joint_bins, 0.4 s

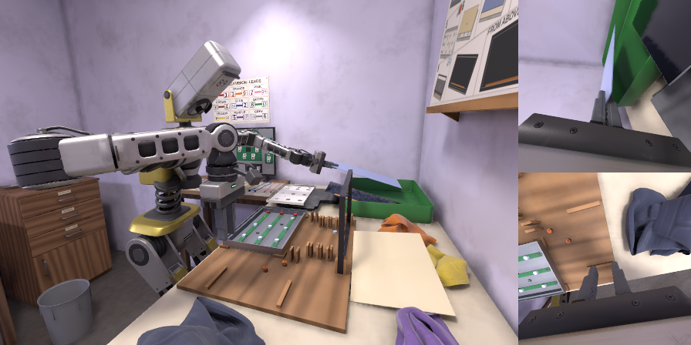R joints 117 82 -110 128 -82 94 -128, 324 -322 163, 0 0 -100, -11 -99 0, 25. L joints 78 83 -98 99 -6 -34 7, 559 525 162, 91 32 -26, -28 1 -96, 1. Torso joints 355. Base. Camera 550 -805 401, -28 94 -20, 96 28 -4

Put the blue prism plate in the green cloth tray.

128 128 128 128 128 128 128 58 123 126 128 126 118 126 137 0 128 128 128 128
